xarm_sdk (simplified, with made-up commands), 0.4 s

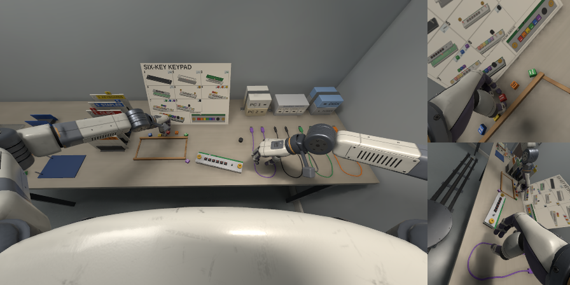R 361 -200 93, 0 0 -100, 29 96 0, 22, tips 15 29 124, 24 65 125, 6 66 125, -10 40 66, -21 39 59. L 572 247 18, 0 0 -100, -96 29 0, 12, tips 15 -28 125, 15 -65 125, 6 -44 74, -10 -40 66, -22 -39 60. Base. Head 0 58. Camera 119 0 629, 53 0 -85, 0 -100 0
right.set_servo_cartesian([360.9, -199.6, 92.6, -180.0, 0.0, 162.9])
right.set_gripper_position(193)
right.move_thumb(14.9, 28.8, 124.4)
right.move_index(23.6, 65.4, 125.1)
right.move_middle(6.5, 65.7, 125.2)
right.move_ring(-9.7, 39.8, 66.1)
right.move_little(-21.3, 39.3, 59.1)
left.set_servo_cartesian([572.1, 247.4, 18.4, 179.8, 0.2, -106.7])
left.set_gripper_position(104)
left.move_thumb(14.8, -27.6, 124.6)
left.move_index(15.3, -64.9, 125.3)
left.move_middle(6.3, -43.7, 74.4)
left.move_ring(-9.9, -40.1, 66.3)
left.move_little(-21.6, -39.0, 60.0)
base.move(0.0, 0.0, 0.0)
head.move(0.0, 58.0)

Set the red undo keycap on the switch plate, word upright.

right.set_servo_cartesian([360.8, -199.6, 92.6, -180.0, 0.0, 162.9])
right.set_gripper_position(191)
right.move_thumb(14.3, 29.5, 124.5)
right.move_index(23.6, 65.5, 125.1)
right.move_middle(6.5, 65.8, 125.2)
right.move_ring(-9.8, 39.7, 65.5)
right.move_little(-21.2, 39.3, 59.1)
left.set_servo_cartesian([572.2, 247.5, 14.4, 179.8, 0.2, -106.7])
left.set_gripper_position(40)
left.move_thumb(14.7, -33.4, 124.6)
left.move_index(15.3, -60.9, 125.3)
left.move_middle(6.2, -44.0, 74.6)
left.move_ring(-9.9, -40.1, 66.5)
left.move_little(-21.2, -39.1, 59.3)
base.move(0.0, 0.2, 0.0)
head.move(0.1, 58.0)
